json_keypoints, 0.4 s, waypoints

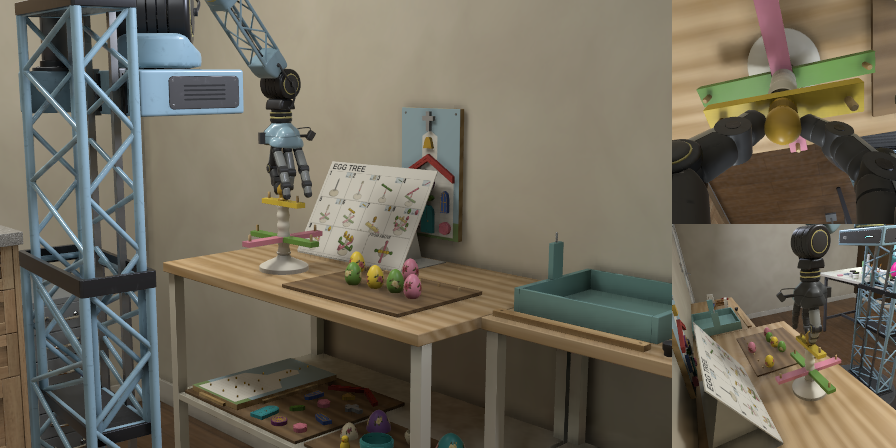R 638 480 228, 1 0 -100, -15 -99 -1, 23, tips 0 -26 175, 30 97 176, 0 21 177, -30 94 176. Camera -669 -1557 527, 58 80 -16, 81 -59 -1
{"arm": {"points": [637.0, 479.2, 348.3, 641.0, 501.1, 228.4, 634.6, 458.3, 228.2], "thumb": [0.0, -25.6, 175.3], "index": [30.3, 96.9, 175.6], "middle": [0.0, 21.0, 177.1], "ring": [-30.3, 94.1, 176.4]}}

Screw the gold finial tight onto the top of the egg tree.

{"arm": {"points": [637.6, 481.2, 347.0, 646.0, 493.5, 227.0, 631.1, 469.0, 226.9], "thumb": [0.0, -12.0, 170.6], "index": [30.3, 94.5, 176.3], "middle": [0.0, 0.0, 169.1], "ring": [-30.3, 94.0, 176.4]}}
